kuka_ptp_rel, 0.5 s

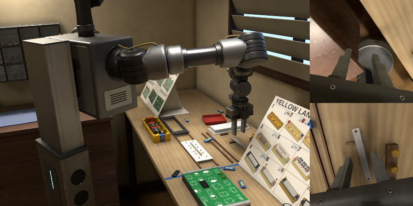R joints 99 44 -125 97 -57 2 -109, 537 -358 835, 7 5 -100, 94 -33 5, 35. L joints 103 48 -119 137 -71 -8 8, 369 304 881, 0 0 -100, 21 -98 0, 37. Torso joints 715. Base. Camera -565 -1069 1415, 62 71 -32, 74 -67 -6

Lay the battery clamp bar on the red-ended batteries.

R: PTP_REL {A1 -1.99, A2 -0.21, A3 -0.06, A4 -1.59, A5 1.60, A6 -0.24, A7 -1.12}
R: GRIP(24.0)
L: PTP_REL {A1 0.00, A2 -0.09, A3 0.01, A4 -0.04, A5 -0.01, A6 0.04, A7 0.05}
